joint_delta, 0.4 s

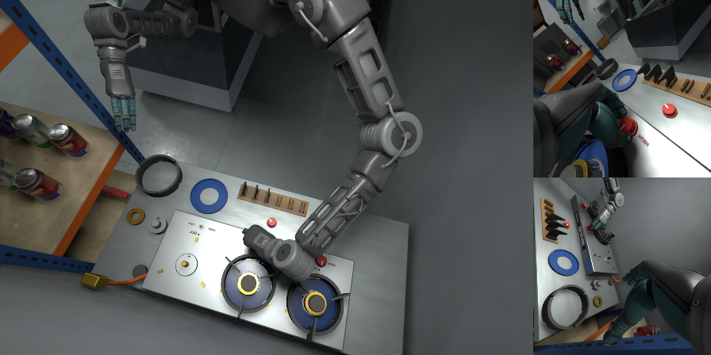R joints 0 10 -22 129 27 -78 -46, 437 -45 294, 41 2 -91, 30 94 15, 96, tips 15 -12 123, 21 106 124, 4 106 125, -13 107 122. L joints -4 59 -13 81 100 -71 -98, 386 455 108, 1 0 -100, -13 99 0, 36, tips 15 -21 124, 24 -72 125, 7 -72 126, -10 -40 66. Torso joints 530. Base. Camera 500 552 917, -31 -27 -91, -72 70 4

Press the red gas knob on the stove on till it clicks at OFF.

R500500500500500499500500 L492526506495529493486501t500500500i500500500m500499500r500500500 B500500500
